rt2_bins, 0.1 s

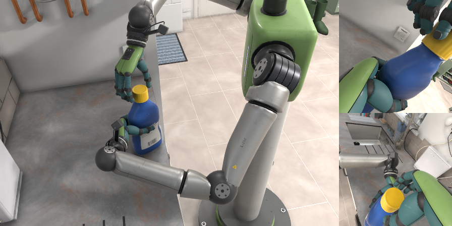R 451 235 1169, -21 12 -97, 51 86 0, 70, tips 14 5 124, 22 90 126, 4 90 126, -12 86 122, -28 97 106. L 448 234 1029, -67 -66 -34, -70 71 0, 54, tips 15 -11 124, 20 -81 125, 3 -80 125, -13 -80 121, -28 -78 109. Camera 218 959 1761, 14 -72 -68, -99 -15 -5

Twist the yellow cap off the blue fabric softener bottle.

0 128 128 128 129 127 97 73 128 128 128 128 128 128 128 128 128 128 128 128 128 126 128 128 128 128 128 128 128 149 128 128 128 128 128 128 128 128 128 128 128 128 128 128 128
